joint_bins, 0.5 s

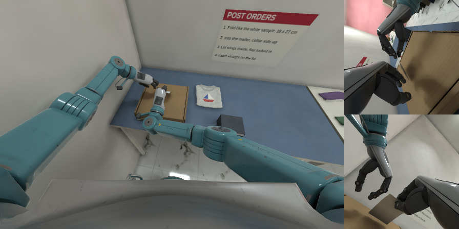R joints 48 -13 -87 51 -53 -85 114, 578 58 163, 85 -14 -51, 47 -21 86, 0, tips 15 39 124, 21 49 125, 4 51 126. L joints 63 14 -37 38 83 -66 -108, 647 136 137, 45 -14 -88, 15 99 -8, 26, tips 15 -26 125, 21 -67 125, 4 -67 125. Torso joints 376. Base. Camera 117 1 620, 56 1 -83, 1 -100 0

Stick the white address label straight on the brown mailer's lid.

125 128 127 126 129 131 125 0 128 128 128 128 128 128 128 128 128 131 124 128 122 128 128 128 69 128 128 128 128 128 128 128 128 128 128 128 128 128
